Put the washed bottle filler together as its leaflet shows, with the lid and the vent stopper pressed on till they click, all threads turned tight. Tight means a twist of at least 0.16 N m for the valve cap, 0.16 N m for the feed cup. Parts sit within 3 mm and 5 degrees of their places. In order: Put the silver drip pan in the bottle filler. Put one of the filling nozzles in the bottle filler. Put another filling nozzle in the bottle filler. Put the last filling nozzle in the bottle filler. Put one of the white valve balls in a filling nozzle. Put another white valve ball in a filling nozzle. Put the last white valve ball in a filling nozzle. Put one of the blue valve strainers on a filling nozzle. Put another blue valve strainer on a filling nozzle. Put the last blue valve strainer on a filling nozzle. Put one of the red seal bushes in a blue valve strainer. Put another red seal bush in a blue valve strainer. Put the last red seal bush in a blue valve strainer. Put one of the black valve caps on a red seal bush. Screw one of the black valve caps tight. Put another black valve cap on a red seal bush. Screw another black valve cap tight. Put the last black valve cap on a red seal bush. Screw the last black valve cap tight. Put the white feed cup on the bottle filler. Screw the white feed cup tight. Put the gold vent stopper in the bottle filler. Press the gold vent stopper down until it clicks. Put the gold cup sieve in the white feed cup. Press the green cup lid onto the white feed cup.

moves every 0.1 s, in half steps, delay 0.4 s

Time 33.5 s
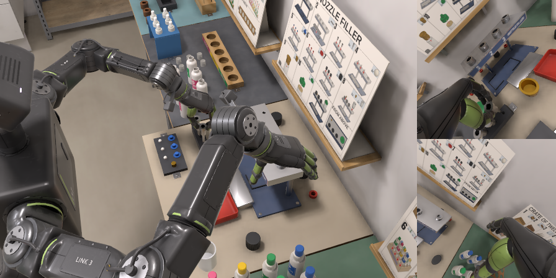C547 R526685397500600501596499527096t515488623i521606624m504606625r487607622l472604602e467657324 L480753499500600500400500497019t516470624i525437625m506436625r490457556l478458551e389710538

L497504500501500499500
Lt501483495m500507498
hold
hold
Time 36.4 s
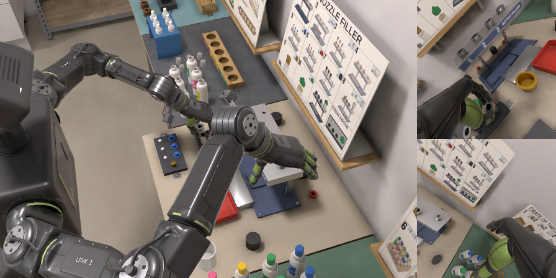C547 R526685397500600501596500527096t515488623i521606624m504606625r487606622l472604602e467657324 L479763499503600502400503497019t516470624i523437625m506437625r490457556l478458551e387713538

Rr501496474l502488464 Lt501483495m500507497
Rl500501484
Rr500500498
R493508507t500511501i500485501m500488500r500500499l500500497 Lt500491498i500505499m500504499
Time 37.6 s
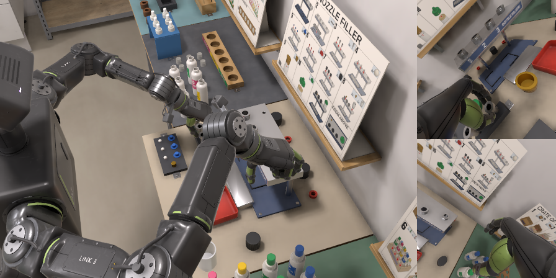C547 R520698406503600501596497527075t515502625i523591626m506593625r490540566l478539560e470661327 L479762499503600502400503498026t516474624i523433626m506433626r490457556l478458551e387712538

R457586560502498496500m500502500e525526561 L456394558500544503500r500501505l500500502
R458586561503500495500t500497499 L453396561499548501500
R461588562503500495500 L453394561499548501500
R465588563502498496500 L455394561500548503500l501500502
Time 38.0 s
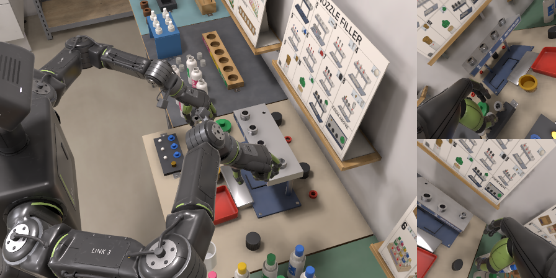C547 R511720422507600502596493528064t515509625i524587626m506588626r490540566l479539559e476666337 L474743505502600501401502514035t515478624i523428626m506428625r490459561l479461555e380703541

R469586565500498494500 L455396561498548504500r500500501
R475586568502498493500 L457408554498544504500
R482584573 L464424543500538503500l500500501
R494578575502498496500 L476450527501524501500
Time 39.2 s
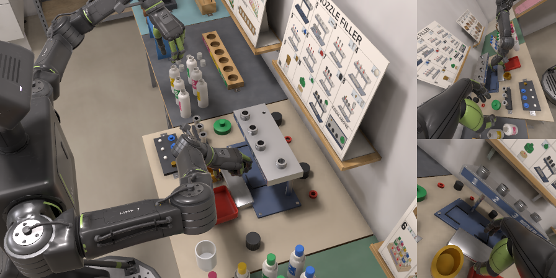C547 R503768464515599504594484530068t514506624i524588626m506588625r490540566l479539560e478695383 L457705529500600499429500570035t515478624i523428626m506428625r490460566l479461559e377692543

hold
hold
R499496496
L500498497
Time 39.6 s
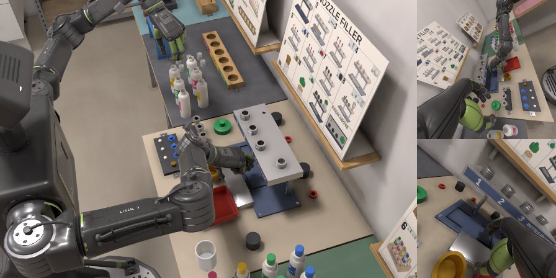C547 R504768465515599505594484530068t514506624i524588626m506588625r490540566l479539560e478696383 L457705529500600500428500570035t515478624i523428626m506428625r490460566l479461559e376692543

hold
hold
hold
R500510497
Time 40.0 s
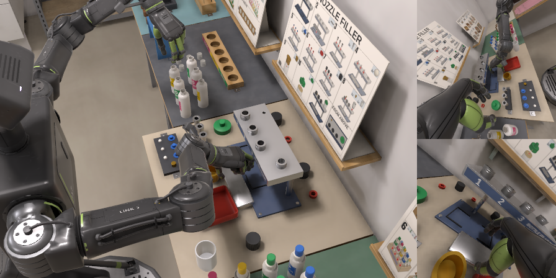C547 R504768465515599505594484530068t514506624i524588626m506588625r490540566l479539560e478695383 L457705529500600500428500570035t515478624i523428626m506428625r490460566l479461559e377692543

R500522497
R499532496
R497532497t501506500i500496500m500495500
R499532499500500497500
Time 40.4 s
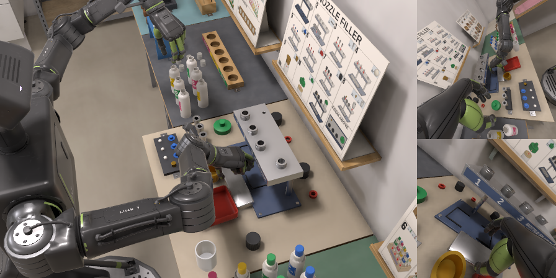C547 R504769464515599505594484530068t514506624i524588626m506588625r490540566l479539560e478696383 L457705529500600500428500570035t515478624i523428626m506428625r490460566l479461559e377692543

R499528499t500506500i500496500m500495500
R497516497t500500501i500495500m500495500
Rt500499500m500495500
Rt500498500i500495500m500495500
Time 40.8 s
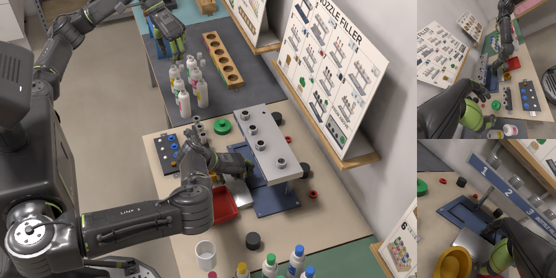C547 R504777464516599505594483530059t515510624i524585626m506584625r490540566l479539560e477701384 L457705529500600500428500570035t515478624i523428626m506428625r490460566l479461559e377692543

Ri500495500m500495500
Ri500495500m500501500
Ri500494500m500502500
Rt500506500i499498500m500497499
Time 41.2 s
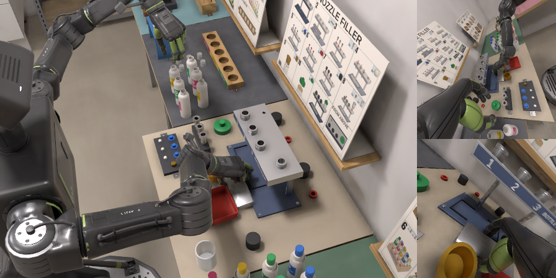C547 R504779464517599505594483530055t515510624i524580626m506580626r490540566l479539560e477702385 L457705529500600500428500570035t515478624i523428626m506428625r490460566l479461559e377692543

Rt501515499i499495499m500492498r500500497l500500498
R500496497t501523497i499492498m500489497l501500497 Lt500506500i500494500m500494500
R501486499i499490498m500490498r500500497 Lt500518500i500482500m500482500
R501472499t501522497i499488498m500489498r500500497l501501497 Li500483500m500483500
R499462499502500496500r500500497
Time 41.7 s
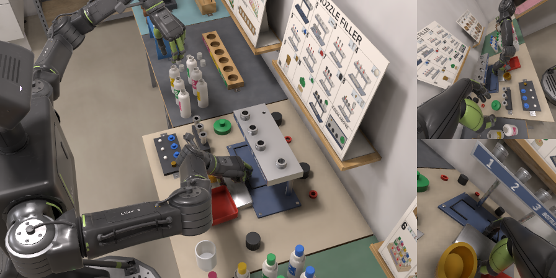C547 R504779464516599505594483530053t515509624i524577626m506578625r490540566l479539560e477702384 L457705529500600500428500570035t515478624i523428626m506428625r490460566l479461559e377692543

R496456496503500492500r500500497l500500498 L499498493500498503500
R492454494506500492500r500500497l500500498 L507506475495492518500
R489456488510500499500 L518514451488484535500t500501500
R483458475519500521500i499489498r500501498l500501498 L528520435483476547500
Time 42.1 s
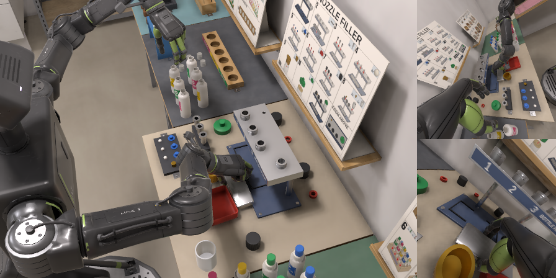C547 R505775464517598505594482530051t515511624i524577625m506577625r490540562l479540556e477699384 L457705529500600500428500570067t515494625i523411626m506412625r490460566l479461559e377692543

R475458463526502541500 L531524429482470551500e569504487
R474454459534506550500 L528526427479466551500
R475454460535508552500t502522497r499501498l500501499 L524526431475464550500
R481456464535512552500 L521528433473464548500
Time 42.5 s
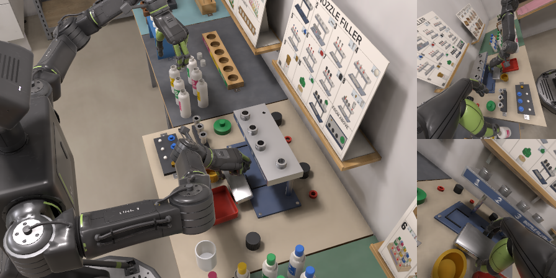C547 R503766463519598511593479529051t515511624i524577625m506577625r490540559l479540553e480694377 L459708522483598493424491564072t515497624i523410626m506410625r490460566l479461559e387694541

R486460467537516550500 L522530435473462545500
R493462468537520550500r500502499l500500499 L522530435474458542500
R498462467538522549500 L519530435472456541500
R498462467536524546500 L518528436470454538500
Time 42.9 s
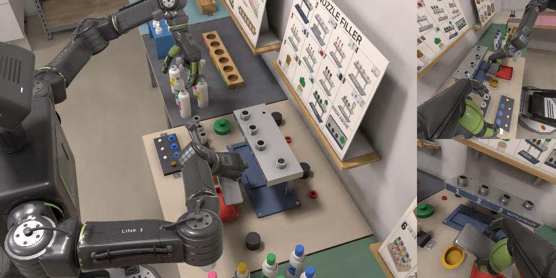C547 R497757456485593535597507523051t515511624i524577625m506577625r490541557l478541552e482693356 L464713507452582468417470547072t515497624i523410626m506410625r490460566l479461559e399696538

R498462467534528544500e482514435 L518528436471454537500
R496464471534532544500 L515528436471452534500
R497466473533534543500 L513530437471450534500
R496470471530536540500 L512530438471450531500
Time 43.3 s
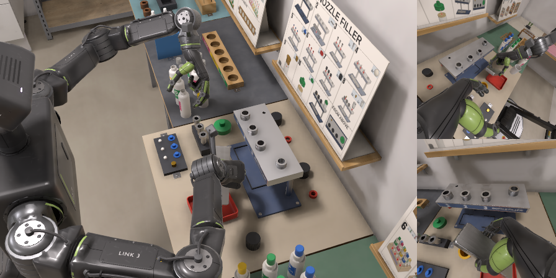C547 R495748450463569562592536515051t515511624i524577625m506577625r490543556l478542551e480698339 L469719492444555438418451530072t515497624i523410626m506410625r490460566l479461559e402702536

R494470473529538538500 L512528436472448528500
R490470474529540538500 L511528434472446528500e463514506
R491468475528540537500 L509528435473446527500
R491472478524538532500 L509528435474444525500
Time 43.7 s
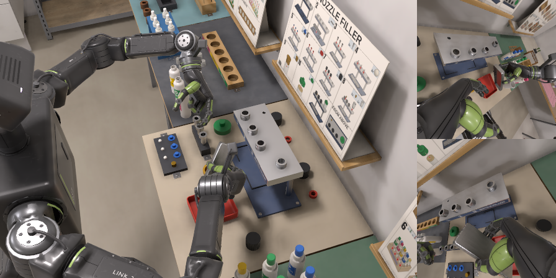C547 R495740445464538585579561506051t515511624i524577625m506577625r490543556l478542551e475702327 L473725477461525411425435514072t515497624i523410626m506410625r490460566l479461559e397709537

R492478483518532527500 L509528435476444524500
R496486490511520515500 L507524442479450521500
L506516452482458516500
R499498499 L503506470488476508500
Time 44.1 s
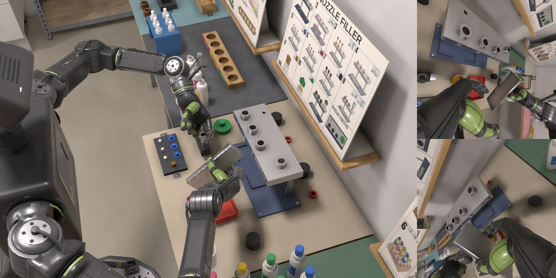C547 R494732440487510599558582500051t515511624i524577625m506577625r490543556l478542551e470707319 L478731461501498400439421500072t515497624i523410626m506410625r490460566l479461559e390712538

hold
hold
hold
hold
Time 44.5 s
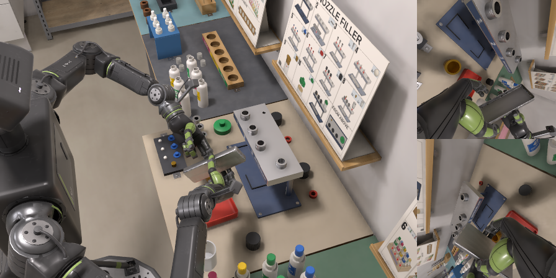C547 R494730439496504600552585499051t515511624i524577625m506577625r490543556l478542551e468709317 L480735452530488405449414495072t515497624i523410626m506410625r490460566l479461559e390711538

hold
R497498500
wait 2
R497498500
hold
L497498497
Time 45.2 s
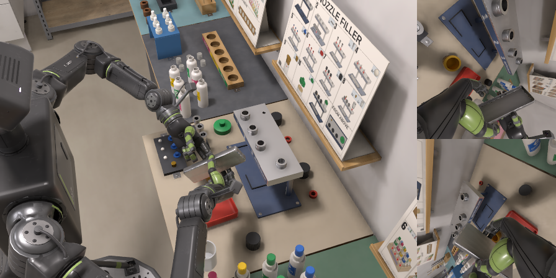C547 R494730439495504600552585499051t515511624i524577625m506577625r490543556l478542551e468709317 L481735452531487406450414495072t515497624i523410626m506410625r490460566l479461559e390711538

L503502489504502499500
L508506479507506499500
L509504474
L507498472503502500500
L506494473e523496496
L503494476e523492496
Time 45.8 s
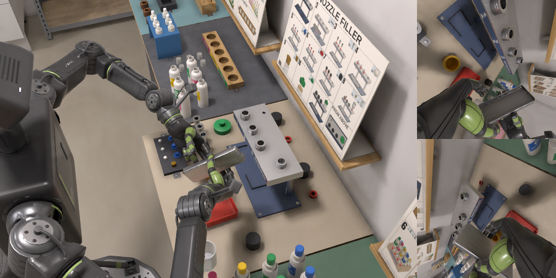C547 R494730439495504600552585499051t515511624i524577625m506577625r490543556l478542551e468709317 L482736449529490405449414494072t515497624i523410626m506410625r490460566l479461559e392712537

L502496485e513500496
Le506502497
hold
Lt500495500i500504500m500505500
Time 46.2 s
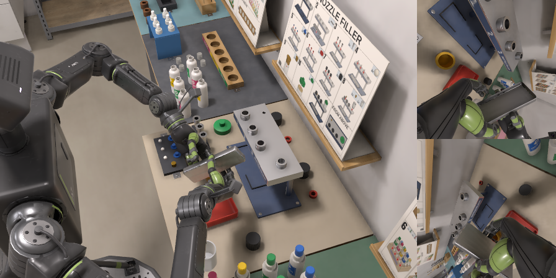C547 R494731439495504600552585499051t515511624i524577625m506577625r490543556l478542551e468709317 L483735444528491405449414493072t515497624i523410626m506410625r490460566l479461559e397711536

L497498500
Lt500495500m500505500
Rt503522497m499488497 Lt500496500i500504500m500505500
Lt500496500i500504500m500505500
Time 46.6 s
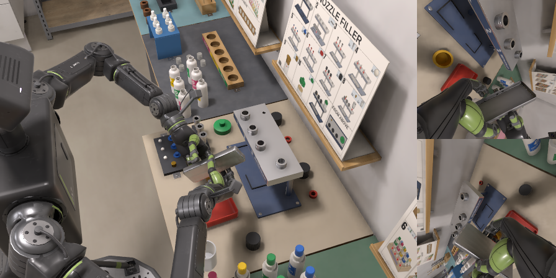C547 R494730439495504600552585499051t515511624i524577625m506577625r490543556l478542551e468709317 L483735443528491405450414493070t515496624i523411626m506411625r490460566l479461559e398712535

Lt500496500i500504500m500505500
Lt500496500i500504500m500505500
Lt500501500i500504500m500505500
Li500505500m500499500
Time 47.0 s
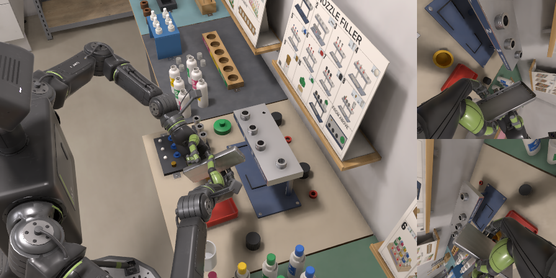C547 R494730439495504600552585499051t516511624i524577625m506576625r490543556l478542551e468709317 L483735443528491405449414493058t515490624i523416626m506418625r490460566l479461559e398711535

Li500505500
Lt500498500i500501500m500501500
Rt500522497i499490499m500490497 Lt500491499i500503499m500505499r500500499l500500499
Lt501485499i500505499m500508499r500500497l501500497
Lt501483498i499508499m500508498
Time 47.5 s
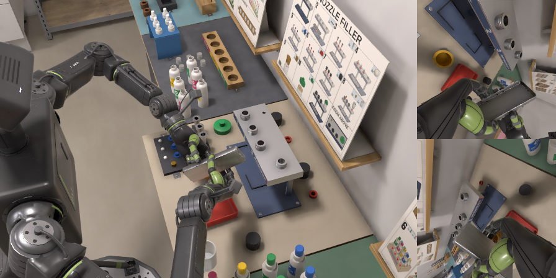C547 R494730439495504600552585499051t516511624i524577625m506576625r490543556l478542551e468709317 L483735443529491405450414493055t515491624i523421626m506420625r490460566l479461559e398712535

Lr500500497l501499497
Lt501483498i499510499m500510498r500500497l501500497
Lt501484498r500500497l500500498
Lr500500497l500500498
hold
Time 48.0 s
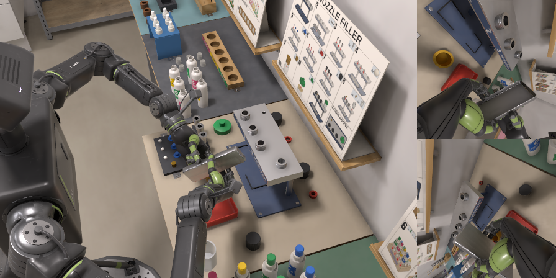C547 R494730439495504600552585499051t516511624i524577626m506576625r490543556l478542551e468709317 L483735443528491405450414493051t515488624i523421625m506422625r490460563l479461556e398712535

Lm500509498r500499497l500499498
hold
Rt499517498i500492499m500492498
Rt500506500i500497500m500497500 Lt501483498r499499499l500499499
Rt500499500i500501500m500501500
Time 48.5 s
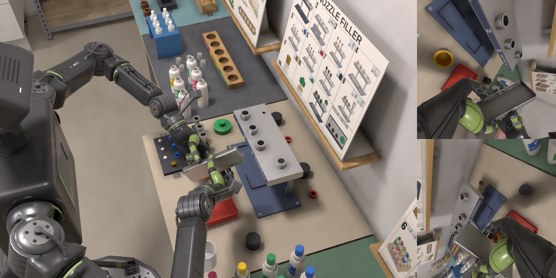C547 R494730439495504600552585499051t516511624i524577626m506576625r490543556l478542551e468709317 L483735443529491405450414493051t515488624i523422625m506422625r490460559l479460553e398712535

Rt500497500i500503500m500503500
Rt500495500i500505500m500505500 Lr500499499l500499499
Rt500490500i500513500m500514500r500498504l501499504
Rt500494500i500511500m500511500l500499503
Rt499499500r500498507l501498505
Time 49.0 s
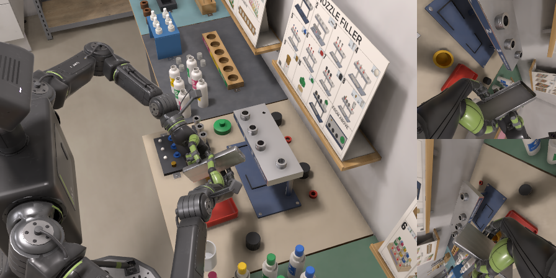C547 R494730439495504600552585499055t516509624i524579626m506578626r490543556l478542551e468709317 L483735443529491405450414493051t515488624i524422625m506422625r490459557l478459551e398711535

Ri500501500r500500504l500499503
Rr500500504
Rt500501500r500500502l500500502
Rr500500502
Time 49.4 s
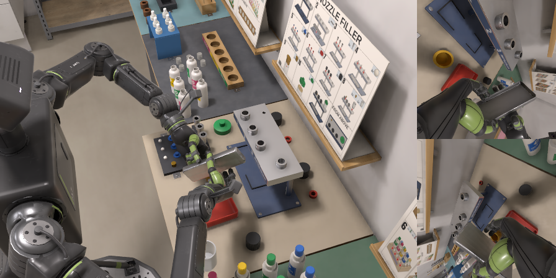C547 R494730439495504600552585499074t515501625i524591626m506590626r490541560l478540554e468709317 L483735443528491405450414493051t515488624i524422625m506422625r490458556l478458551e398711535

Rr500500502l501500502
R497498494
R497496476r500499501l501500501
R500496455l500500501
R502494442500498500500
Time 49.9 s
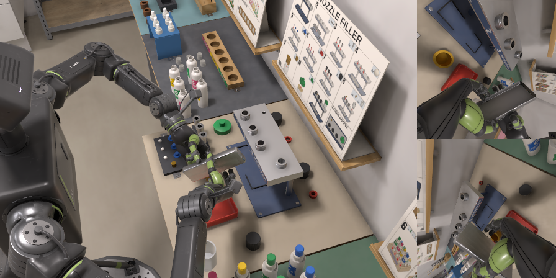C547 R494730439495504600552585499072t515503625i524590626m506590626r490541565l478539558e468709317 L483735443528491405450414493051t515488624i524422625m506422625r490458556l478458551e398712535

R501494441499494499500e470464449 L497498500501502499500
R498488453491476490500e482448462 L499502511508508491500
R498480467485460481500e494448481 L500508524515516481500
R496472477482450473500e502464496 L502514538527524473500
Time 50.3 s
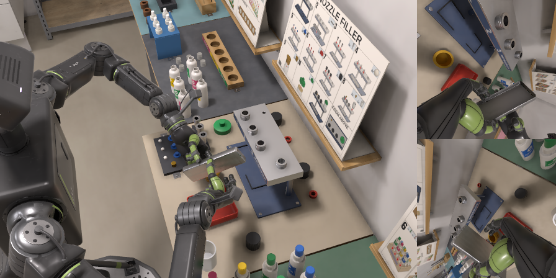C547 R494730431495504600552585499072t515503625i524590626m506590626r490540566l479539559e464707310 L483735443528491405450414493051t515488624i524422625m506422625r490458556l478458551e398712535

R494470478480446472500 L500518548537528467500
R490470477479444470500 L499518549545528463500
R487468477479444468500 L496514547547526463500
R487468477481446466500 L492508542552524465500
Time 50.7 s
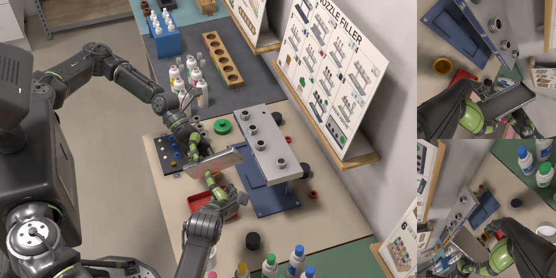C547 R493726421468519593564577507072t515503625i524590626m506590626r490540566l478539559e462697305 L483738449514502401436424489051t515488624i524422625m506422625r490458556l478458551e396712536

R488470478479448465500 L488506540554520468500
R486470478478448463500 L491510541556516469500i500506499r500499499
R486468478479450462500 L496520544557512471500
R484470476482452459500 L507538550558508472500t500487498m500513497
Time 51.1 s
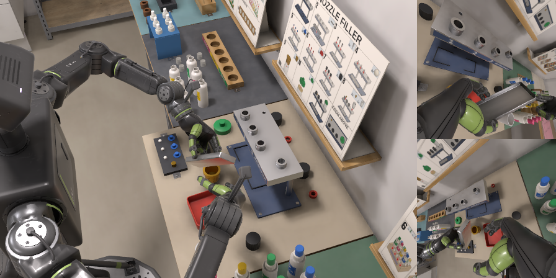C547 R490721416442542570574563523072t515503625i524590626m506590626r490540566l478539559e464694307 L482743460501536407416450479048t516487624i523427625m506421625r490458556l478458551e394710537

R484470476484454458500 L521554556557506473500
R483472475483454457500e504468507 L534566556552504477500
R480472475484456455500 L547568549546502480500
R479470473486458454500 L553560538541500482500
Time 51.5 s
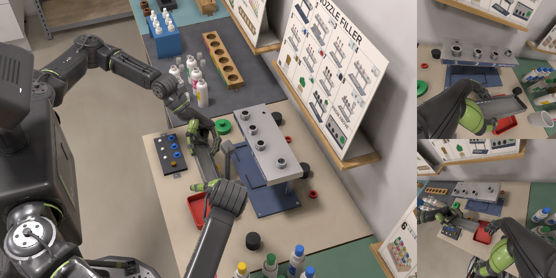C547 R487716409439569539578545543072t515503625i524590626m506590626r490540566l478539559e467689310 L483751471506571430406480472045t516485624i523430624m506420626r490457556l478458551e391706539

R478472472489460451500 L555548526535500485500e542526478
R475472469490462450500 L557536513531498486500e547524474
R475472469492464449500 L559528503528498489500
R478476472496468453500 L555520499523500490500t498488499i500501500
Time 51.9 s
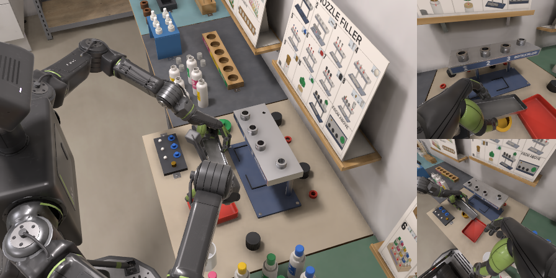C547 R483711403458590512573525564072t515503625i524590626m506590626r490540566l478539559e466683310 L494765482516589457404503471046t516485624i523430624m506420626r490457556l478458551e396711536

R480480475498474459500 L553512496519500491500t502486499
R488488484499484474500 L534506496513498494500
R495494494
L500498500
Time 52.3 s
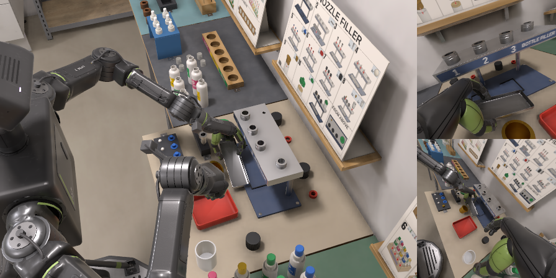C547 R480706396492600501560504580072t515503625i524590626m506590626r490540566l478539559e462680305 L507771484524594475405517473045t515486624i523431624m506420626r490457556l478458551e406716531

R496498501500500500500
hold
hold
R499498499
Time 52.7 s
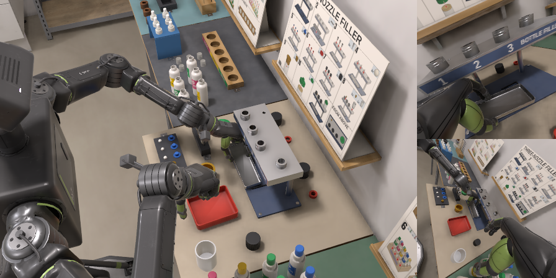C547 R479705395500600500556500583072t515503625i524590626m506590626r490540566l478539559e459680302 L510772484525594478406519473045t516486624i523432624m506420626r490457556l478458551e410718528

L499500501497500500500
L501504507489502497500
L507506510485504495500
L515506514488502495500t498487498
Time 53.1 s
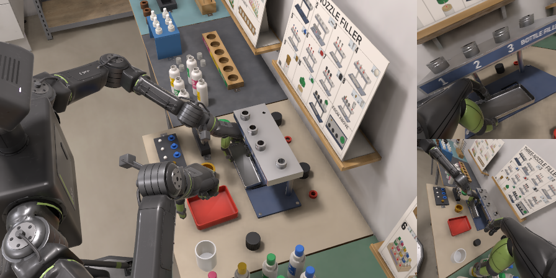C547 R479705395500600500556500583072t515503625i524590626m506590626r490540566l478539559e459680302 L510772483525594478406519473045t516486624i523432624m506420626r490457556l478458551e410718528

L520502514
L521500508
L515500505500500497500
L508504503
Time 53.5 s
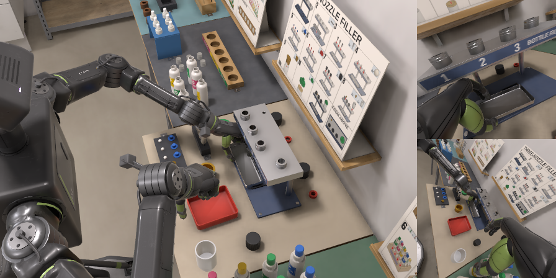C547 R479705395500600500556500583072t515503625i524590626m506590626r490540566l478539559e459680302 L513774486528591469406519473045t516486624i523431624m506420626r490457556l478458551e408718528

L500506497
L495506488
L494504487
L495504491497500500500
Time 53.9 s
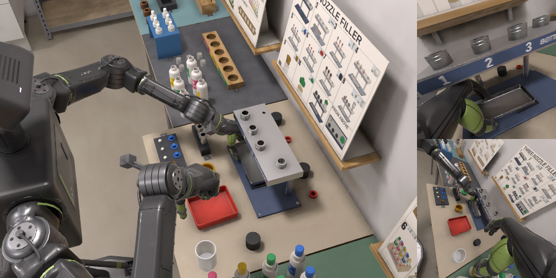C547 R479705395500600500556500583072t515503625i524590626m506590626r490540566l478539559e459680302 L516774487528591469406520473045t516486624i523432624m506420626r490457556l478458551e410719527

L496504496
L496504498496500498500
L496504501496500498500
hold
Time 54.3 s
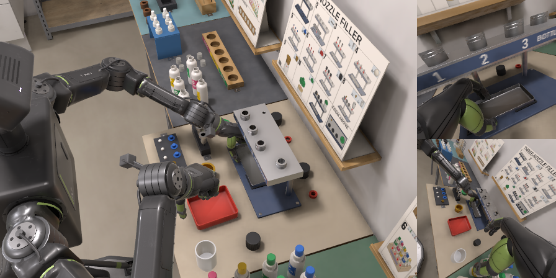C547 R479705395500600500556500583072t515503625i524590626m506590626r490540566l478539559e459680302 L515776485529590469406520472045t516485624i523431624m506419626r490457556l478458551e410720526

hold
L497500500t498491499m500512497
L497498500t499496500m500505499
L497496500t500501500i500499500m500499500
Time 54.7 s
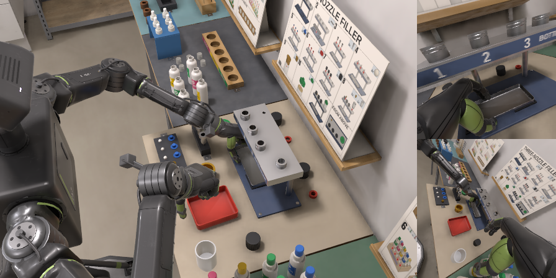C547 R479705395500600500556500583072t515503625i524590626m506590626r490540566l478539559e459680302 L515776485530589466406520472045t516484624i523431624m506419626r490457556l478458551e410721526

Lt500503500i500497500m500497500
L497494500t500505500i500495500m500496500
Lt500510500i500484501m500490500r500501504l500502503
Lt499508500i500485501m500493499r500501503
Lm500499499r500502506l501502506
Lt499501500i500496500r500501504l501500504
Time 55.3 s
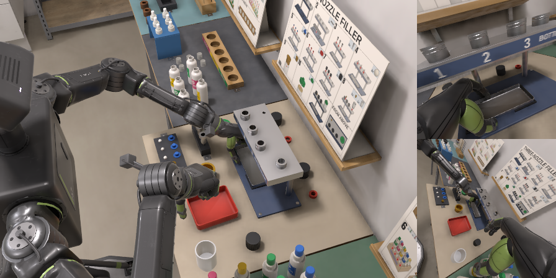C547 R479705395500600500556500583072t515503625i524590626m506590626r490540566l478539559e459680302 L515776485529590467406520472051t516488624i523428624m506415626r490457556l478458551e410721526

Lr500500504l501500502
Li500499500r500500503l500500502
L497490500
L493482498r500500502l500500502
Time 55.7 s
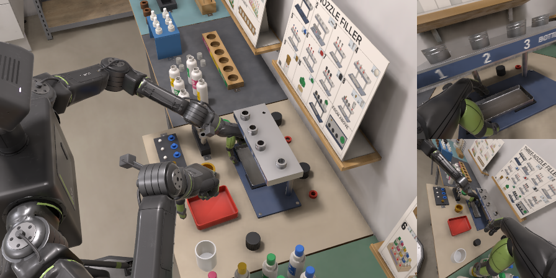C547 R479705395500600500556500583072t515503625i524590626m506590626r490540566l478539559e459680302 L515776485529590467406520472068t515495624i523413625m506411625r490459562l479460556e410720527

L479480495500500497500r500500502e487492512
L461484489502500496500t500493500i500506500m500506500r500501501l501501501
L447488489502500496500t500487500i500512500m500512500
L441486491503500497500t500488500i500512500m500512500
